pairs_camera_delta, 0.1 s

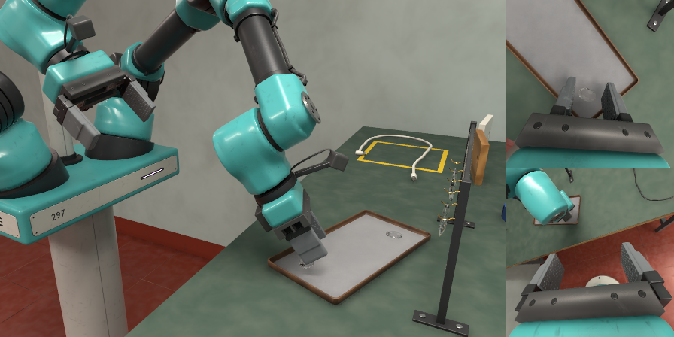R -194 -68 609, 66 75 -3, -54 45 -71, 94. L 94 117 661, 54 81 22, -12 34 -93, 44. Camera 377, 0 -94 -34

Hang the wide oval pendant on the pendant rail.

R: position x=+0 y=+0 z=+0 | L: position x=+1 y=+11 z=+3 rotation rx=+0.0 ry=+0.7 rz=+0.3
